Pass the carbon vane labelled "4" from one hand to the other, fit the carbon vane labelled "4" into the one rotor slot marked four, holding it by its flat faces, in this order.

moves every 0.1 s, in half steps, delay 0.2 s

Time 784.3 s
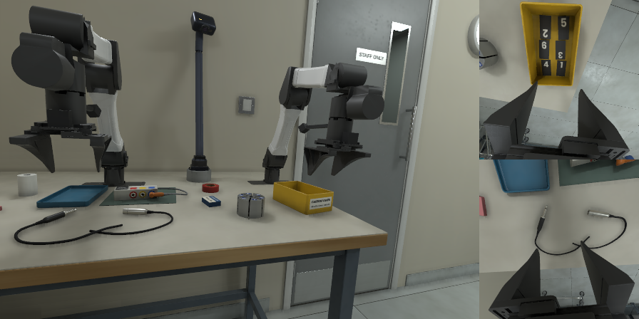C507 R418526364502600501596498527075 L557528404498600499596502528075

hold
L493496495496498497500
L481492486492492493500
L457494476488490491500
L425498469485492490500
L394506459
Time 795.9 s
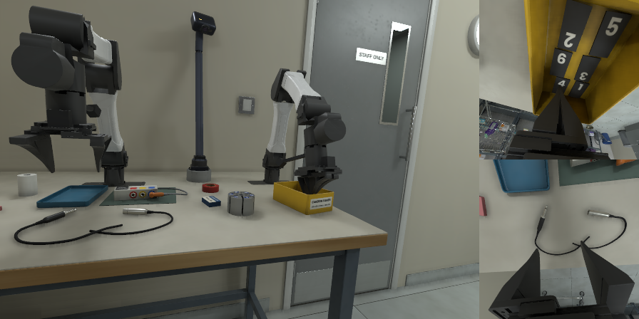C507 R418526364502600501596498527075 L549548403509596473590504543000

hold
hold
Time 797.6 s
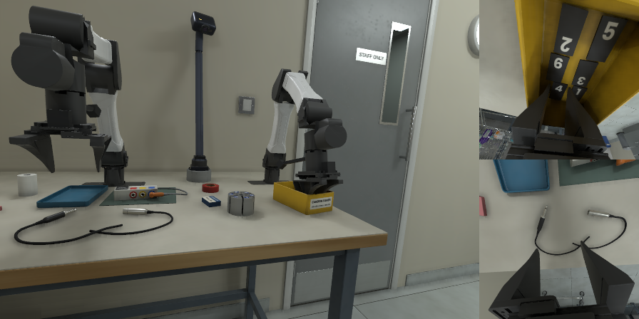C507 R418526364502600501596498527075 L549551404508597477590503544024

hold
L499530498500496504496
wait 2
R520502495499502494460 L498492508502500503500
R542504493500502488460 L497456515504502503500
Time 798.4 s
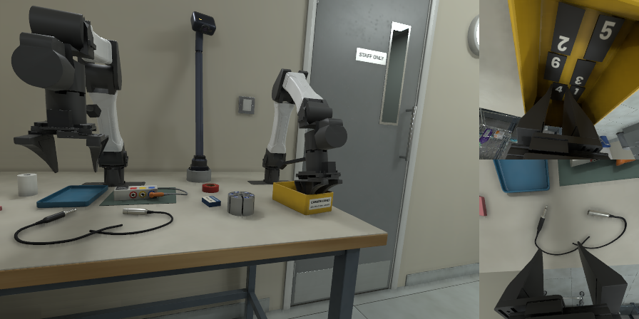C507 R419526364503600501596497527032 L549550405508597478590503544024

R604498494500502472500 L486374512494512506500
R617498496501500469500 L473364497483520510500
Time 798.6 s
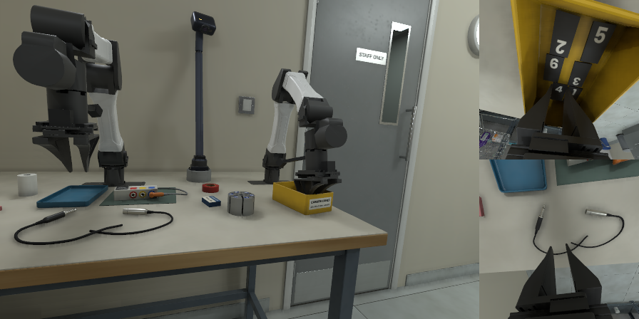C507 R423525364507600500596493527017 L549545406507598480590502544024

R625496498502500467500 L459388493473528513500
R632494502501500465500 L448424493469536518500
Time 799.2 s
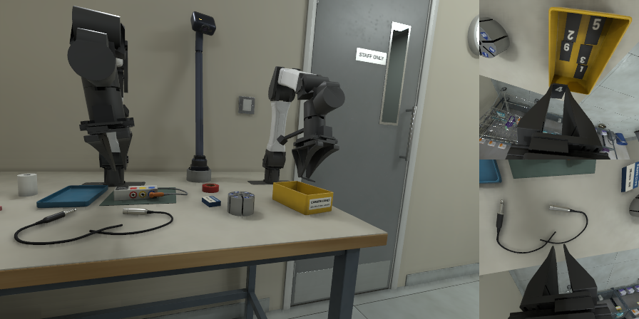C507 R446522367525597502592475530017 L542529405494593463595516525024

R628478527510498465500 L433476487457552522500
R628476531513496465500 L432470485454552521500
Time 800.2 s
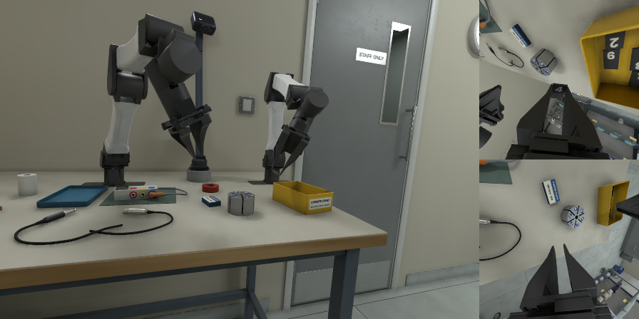C507 R484512384553583518576444533017 L523525407451568446587538468024

R602472562519490473500 L436470504458548519500
R594482557517490477500 L439472507462544519500
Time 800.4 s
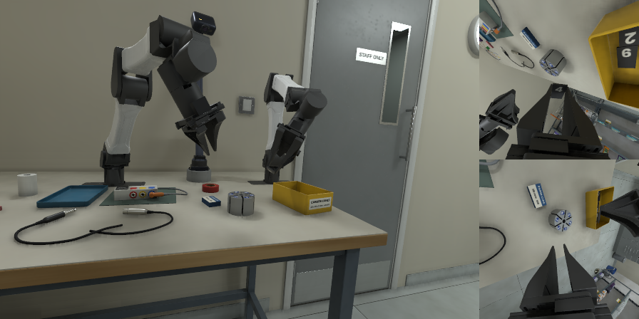C507 R490509388557579523572439532017 L519524407443562446582539457024

R582506548516492484500 L448476509466540517500
R568528540515494489500 L457478508471534514500
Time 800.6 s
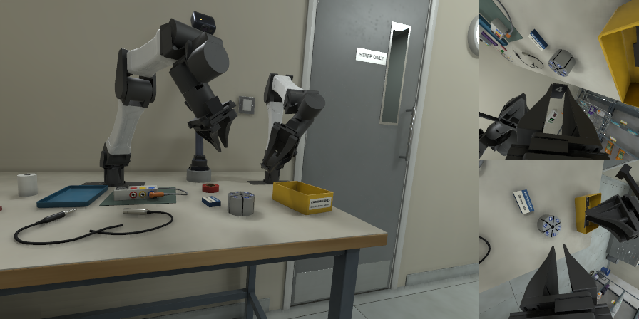C507 R494508392559577526570436532017 L516524407437557448577539450024

R554542534513496495500 L464482506474526510500
R543546531512498498500 L471484505479520507500
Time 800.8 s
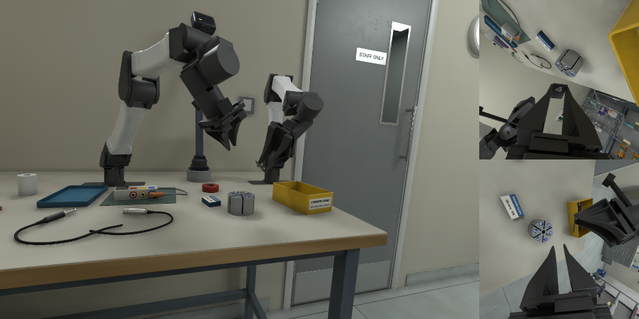C507 R499508396560574530567433532017 L513523408431552450571539442024

R533546525
R527536519509498500500 L483488503
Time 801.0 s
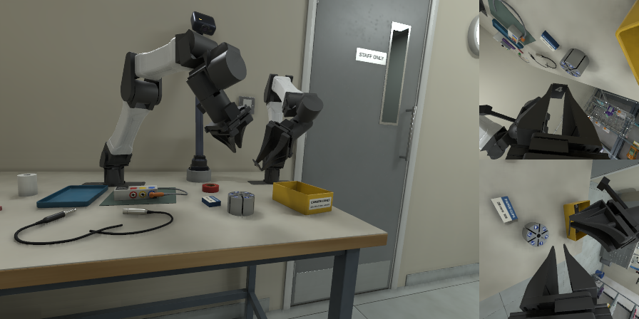C507 R501511398560574532567432531017 L512523408428549451569538438024

hold
hold
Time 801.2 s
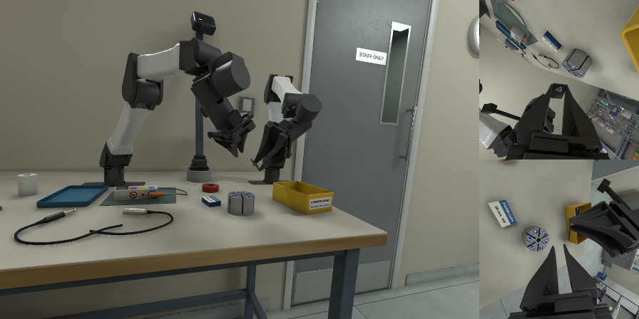C507 R502513399559574532567432530017 L511522408427549451568538437024

hold
hold
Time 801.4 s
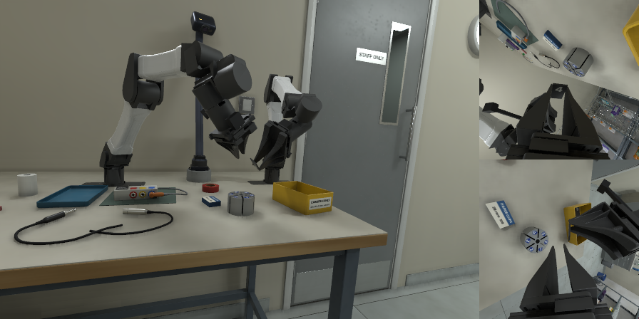C507 R502513399560573532567432531017 L511522408427548451568538437024

hold
R518494511506504494500
R522474515508508489500
R526470518512510489500
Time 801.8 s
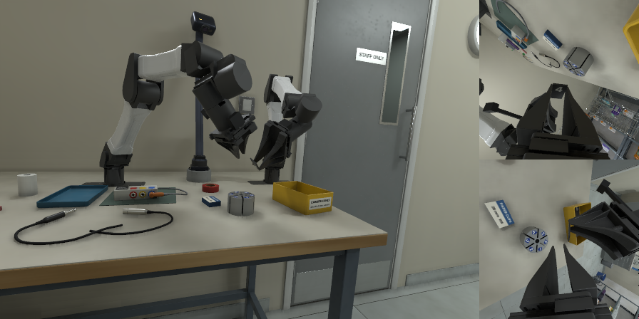C507 R503513399560573532567432530017 L511522408427548451568538437024

R530466520515512487500
R534460520516514484500
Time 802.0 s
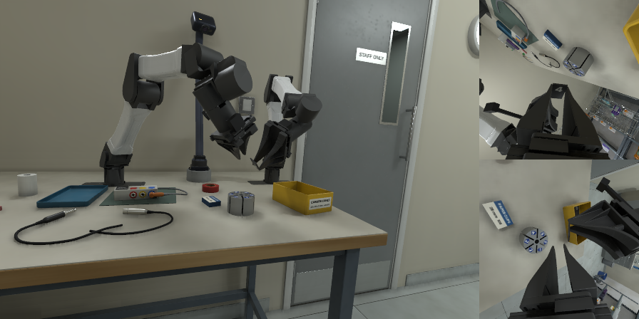C507 R504514400561573533568432526017 L511522408427548451568538437024

R536462519516514484500
R534466520515514487500
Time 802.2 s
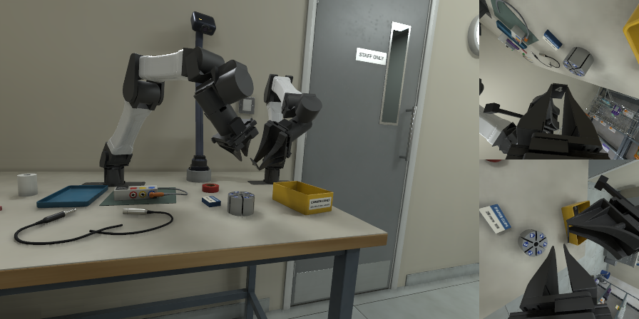C507 R505514400563571533568430520017 L511522408427548451568538437024

R535470517514514488500
R536496519514512492500
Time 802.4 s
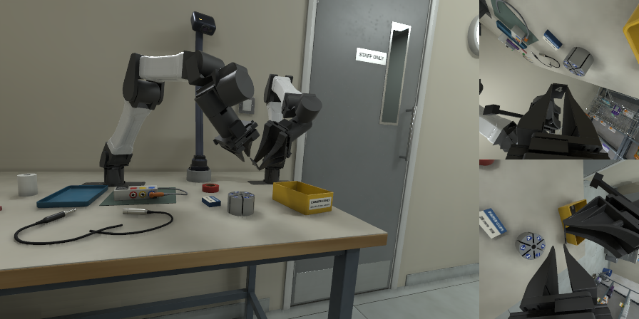C507 R507514401564569534569429516017 L511522408427548451568538437024

R534522520517508497500
R531526522
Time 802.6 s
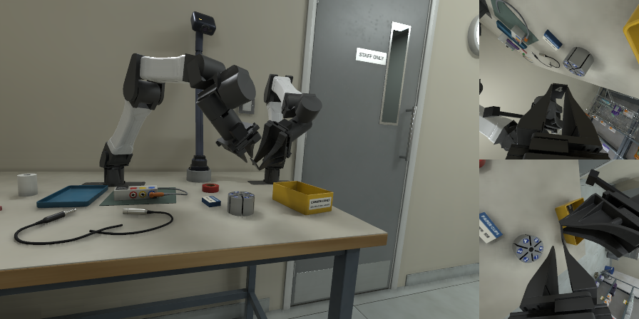C507 R509515401565568534569429511017 L511522408427548451567538437024

R529522523510500497500
hold
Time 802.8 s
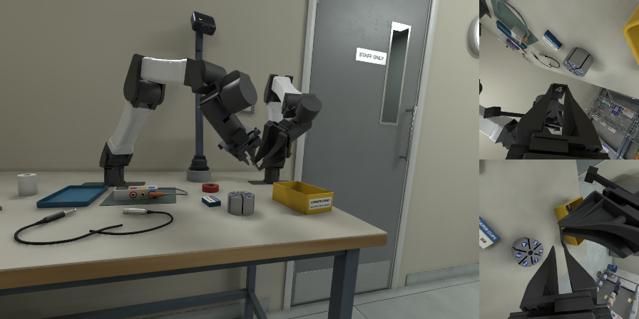C507 R510516402565568534570429508017 L511522408427548451568538437024

R517516518508498498500
hold
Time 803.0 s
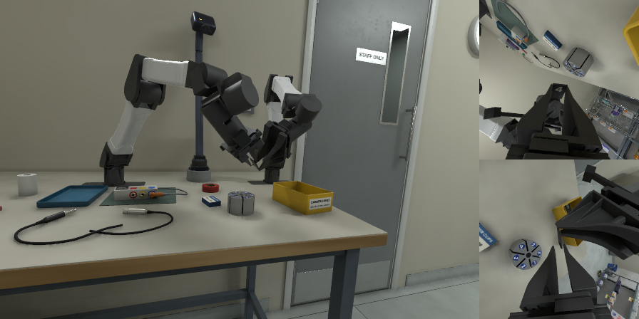C507 R512517403566567535569428508017 L511522408427548451567538437024

hold
hold
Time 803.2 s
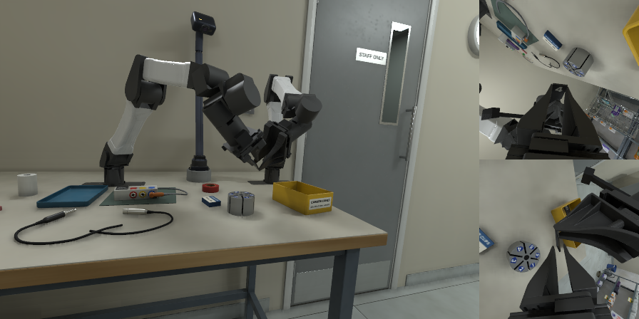C507 R512517403566567535569428508017 L511522408427548451567538437024

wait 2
R507516508507498501483
hold
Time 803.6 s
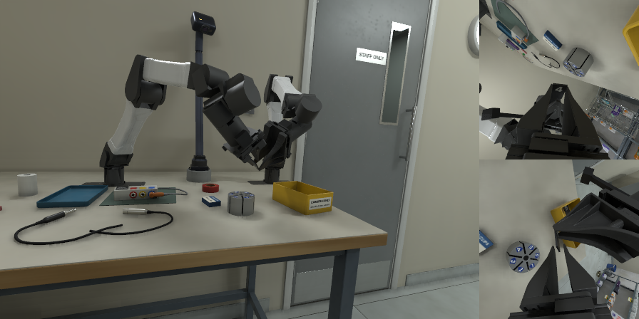C507 R512517403566567535569428507017 L511522408427548451567538437024

hold
hold
